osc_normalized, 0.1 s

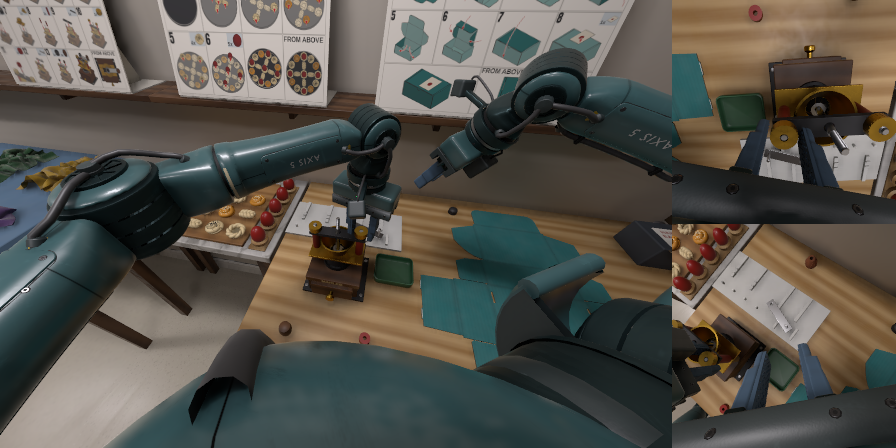R 401 -329 273, 48 15 -87, 29 -96 0, 32. L 385 -183 185, 0 -1 -100, 75 66 0, 33. Base. Head -20 46. Camera 105 -27 530, 66 -24 -72, -34 -94 0

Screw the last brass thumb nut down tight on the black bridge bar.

[0.000, 0.000, 0.000, 0.000, 0.000, 0.000, 0.43, 0.000, 0.000, 0.000, -0.001, 0.001, 0.302, 0.39, 0.000, 0.000, 0.000, 0.000, 0.000]
